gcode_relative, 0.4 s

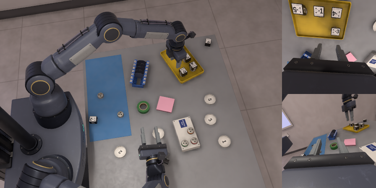R 462 4 144, -1 100 0, 97 1 -25, 48. L 641 348 115, -1 0 -100, 34 -94 -1, 44. Base. Camera 447 -475 1326, 0 49 -87, 99 -13 -7

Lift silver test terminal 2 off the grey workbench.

T1 G91 G1 X-0.8 Y0.6 Z0.4 A0.0 B0.0 C0.0 S48.1
T2 G91 G1 X-0.9 Y0.5 Z0.3
M100 (base) -97.5 24.8 -0.1
